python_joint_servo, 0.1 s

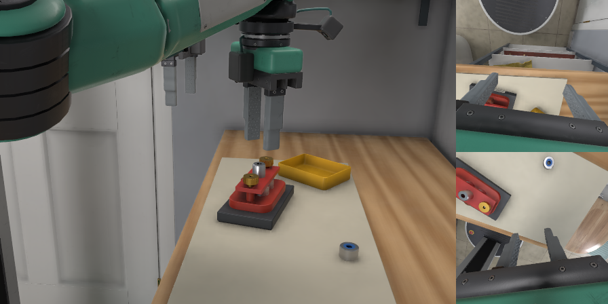R joints 62 34 -70 111 -110 102 31, 517 -125 189, -1 -1 -100, 63 -78 0, 42. L joints 113 29 -135 144 73 -55 112, 313 150 182, 0 0 -100, 0 100 0, 110. Torso joints 727. Camera 621 -777 382, -21 93 -31, 97 23 1
right.servo_j([1.086, 0.601, -1.217, 1.937, -1.923, 1.774, 0.546])
right.gripper.move(0.042)
left.servo_j([1.964, 0.510, -2.364, 2.516, 1.282, -0.953, 1.960])
left.gripper.move(0.110)
torso.move(0.727)

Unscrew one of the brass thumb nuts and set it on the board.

right.servo_j([1.076, 0.551, -1.251, 1.931, -1.954, 1.755, 1.081])
left.servo_j([1.967, 0.511, -2.362, 2.517, 1.286, -0.953, 1.958])
torso.move(0.726)
